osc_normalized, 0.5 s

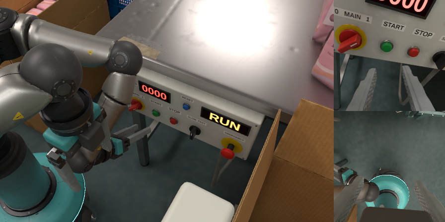R 400 15 932, 0 0 -100, 0 -100 0, 80. L 316 275 649, 19 89 -42, 93 -2 37, 40. Camera 643 -141 1415, -30 53 -79, 87 48 0

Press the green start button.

[0.000, -0.001, 0.000, 0.000, 0.000, 0.000, -1.00, -0.001, -0.150, 0.048, 0.003, -0.002, -0.004, -0.99]
